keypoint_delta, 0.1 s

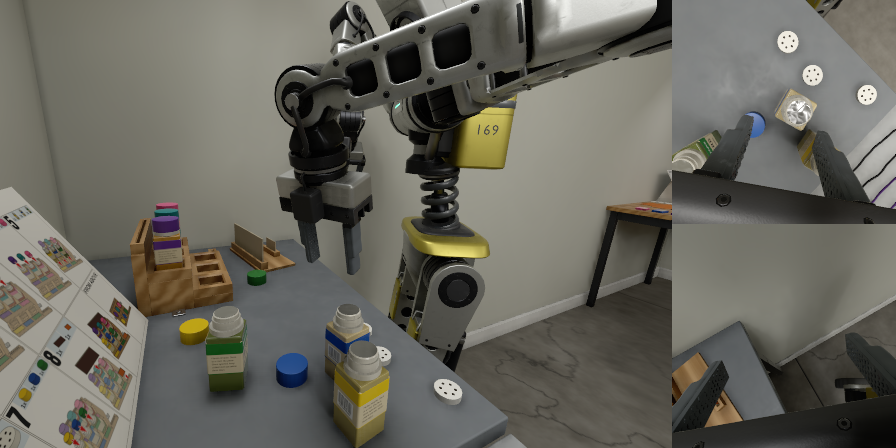R 8 91 938, -9 76 64, 99 0 15, 110. L 1 150 398, 14 96 23, 84 1 -54, 56. Base. Camera 344, 1 25 97, 100 -4 0

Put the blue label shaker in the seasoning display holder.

R500500500 L515505488501500498504500503 B500500500
